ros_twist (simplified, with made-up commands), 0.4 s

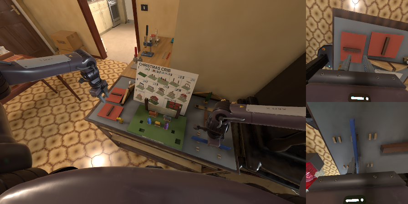R 334 -319 51, -6 -25 -97, 97 -25 0, 7. L 544 360 143, 0 0 -100, 99 -17 0, 36. Base. Head 4 52. Camera 131 6 674, 61 5 -79, 7 -100 0

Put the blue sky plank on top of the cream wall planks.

right_twist: {linear: {x: 0.060, y: 0.115, z: 0.092}, angular: {x: 0.00, y: 0.00, z: 0.00}}
right_gripper: {position: 0.000}
left_twist: {linear: {x: 0.000, y: -0.001, z: 0.000}, angular: {x: 0.00, y: 0.00, z: 0.00}}
left_gripper: {position: 0.036}
cmd_vel: {linear: {x: 0.000, y: 0.000}, angular: {z: 0.000}}
head: {pan: 0.00, tilt: 0.00}
